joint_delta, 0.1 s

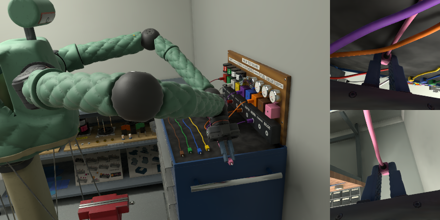R joints 104 60 -124 109 -114 105 -32, 695 -534 55, -11 -69 -72, 99 -16 0, 14. L joints 99 0 -124 80 83 -97 150, 831 -60 17, 21 66 -72, -95 31 0, 14. Torso joints 761. Camera 293 -1282 587, 22 90 -37, 96 -28 -10

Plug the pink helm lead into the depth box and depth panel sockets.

R501500500501500501500486 L502500501501501498499486
